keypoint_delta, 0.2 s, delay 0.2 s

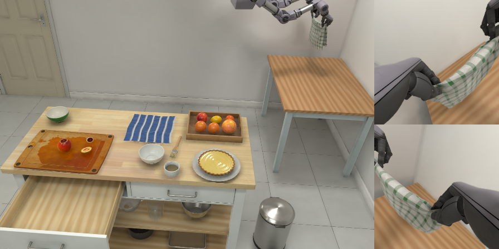R 1217 945 2829, -5 98 21, 96 -1 29, 1, tips 15 41 124, 21 55 127, 5 58 123, -12 43 56, -28 40 51. L 1207 947 3075, -3 98 -18, -98 1 21, 2, tips 14 -41 124, 21 -56 127, 5 -60 124, -12 -43 56, -28 -40 51. Base. Camera 1452, 1 58 81, 100 -2 0

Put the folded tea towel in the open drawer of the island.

R499500499505500502496500499t503520491i499484494m500497498r500499501l500499501 L499501500505499499496499501t503479491i498518493m500507497r500501501l500501500 B473474520
